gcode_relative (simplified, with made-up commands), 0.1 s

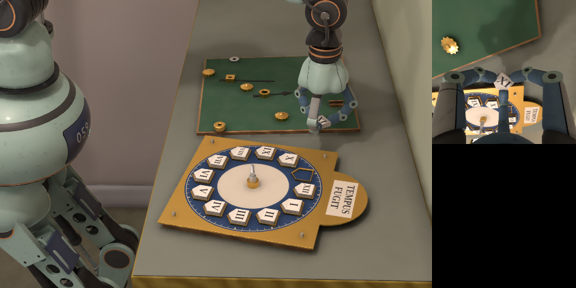R 588 -38 48, -1 1 -100, 71 -70 -1, 27, tips 0 -22 132, 19 10 132, -19 10 132. Base. Camera 597 -1147 781, -16 80 -57, 99 16 -5

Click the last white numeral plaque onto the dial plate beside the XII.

G91 G1 X-3.6 Y-16.6 Z0.5 A0.2 B0.0 C-4.1 S12.5
